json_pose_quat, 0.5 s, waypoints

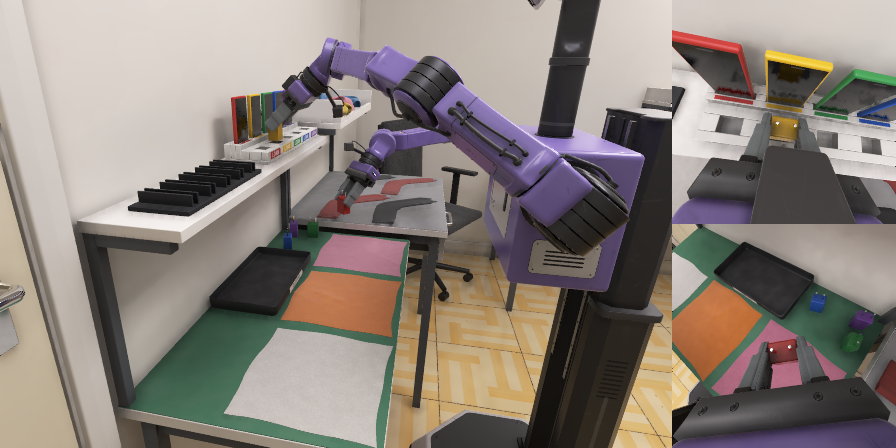R 508 -288 886, 47 46 -75, 70 -71 0, 35. L 652 -108 1126, 71 -2 -71, -3 -100 0, 35. Base. Camera 310 873 1254, 18 -92 -35, -98 -19 2
{"right": {"position": [0.508, -0.288, 0.886], "rotation": [0.134, -0.865, -0.356, -0.326], "gripper": 0.035}, "left": {"position": [0.652, -0.108, 1.126], "rotation": [0.007, 0.924, -0.011, 0.383], "gripper": 0.035}, "base": [0.000, 0.000, 0.000]}

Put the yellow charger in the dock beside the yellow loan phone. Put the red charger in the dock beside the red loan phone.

{"right": {"position": [0.508, -0.288, 0.887], "gripper": 0.000}, "left": {"position": [0.654, -0.108, 1.124], "rotation": [0.007, 0.923, -0.011, 0.384], "gripper": 0.025}}
